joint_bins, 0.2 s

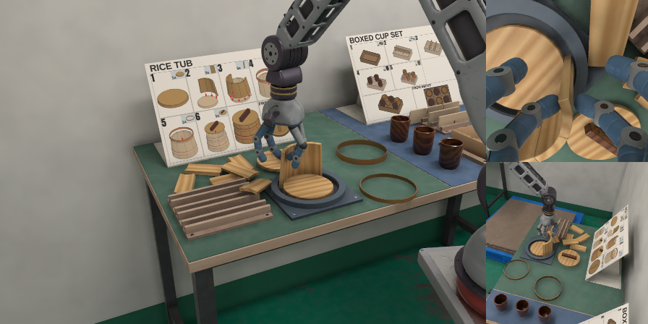R joints 55 29 107 2 42 -28, 614 -434 97, 3 -1 -100, 88 -47 3, 63, tips 18 -39 147, 18 39 146, -18 14 147, -18 -13 147. Torso joints 360. Camera 723 543 562, -1 -90 -44, -100 4 -5

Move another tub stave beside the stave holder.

128 127 128 128 129 128 125 128 130 128 128 126 128 128 136 128 128 119 128 128
